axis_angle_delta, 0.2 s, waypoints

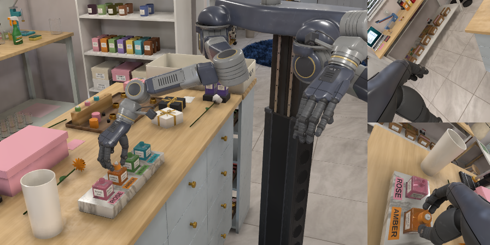R 555 -158 101, 1 0 -100, 100 4 1, 28, tips 15 25 124, 24 69 125, 7 69 125, -10 40 66, -21 39 59. L 356 401 349, 0 0 -100, -100 0 0, 96, tips 15 12 123, 21 -106 124, 4 -106 125, -13 -107 122, -28 -104 102. Base. Camera 1103 858 737, -58 -71 -40, -77 64 -3

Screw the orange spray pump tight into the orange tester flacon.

right position: 0.1 0.0 -0.1; rotation: 0.01 -0.01 1.00 24.5; gripper: 2.8; thumb: 0.0 -0.1 0.0; middle: 0.0 0.0 0.0; little: 0.0 0.0 0.0
left position: 0.0 0.0 0.0; rotation: 0.78 -0.40 -0.48 0.1
